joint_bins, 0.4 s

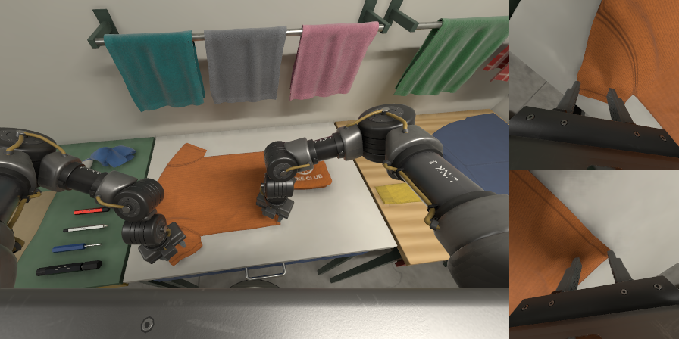R joints 76 7 -112 101 -69 -18 30, 403 -64 886, 0 0 -100, -45 -89 0, 48. L joints 73 37 -123 133 -65 -38 43, 283 257 885, 0 0 -100, 67 -74 0, 49. Torso joints 872. Base. Head 0 54. Camera 123 0 1558, 58 0 -81, 0 -100 0

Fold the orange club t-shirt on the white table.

124 131 134 128 122 125 183 105 127 129 129 129 127 128 186 107 128 128 128 128 128 128
